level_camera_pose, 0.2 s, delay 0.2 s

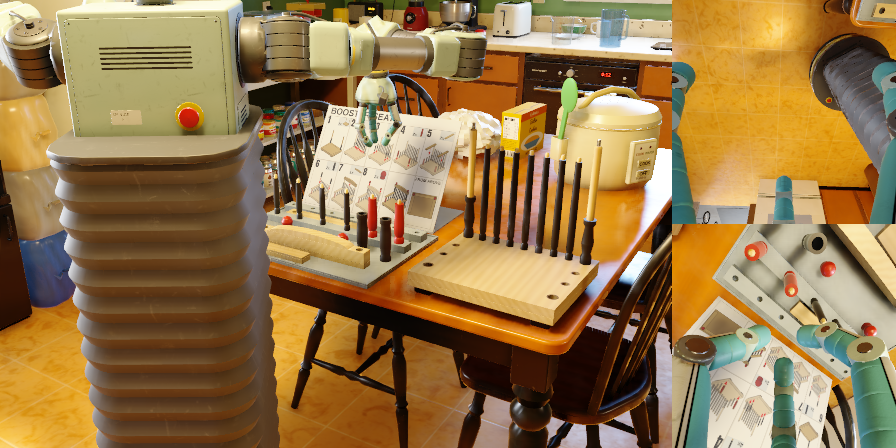R 87 443 1681, 1 100 0, -93 0 38, 26, tips 0 -21 146, 18 10 146, -18 10 147. L -551 248 1763, 0 100 0, 100 0 -2, 142, tips 0 82 147, 71 -41 147, -71 -41 147. Base. Camera 712, -1 36 93, 100 2 0
R522611670501600500407500538026t500500500i500500500m500500500 L362562691500600500600500498142t500500500i500500500m500500500 B500500500

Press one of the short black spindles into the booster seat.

R504634678500600500401500513026m500499500
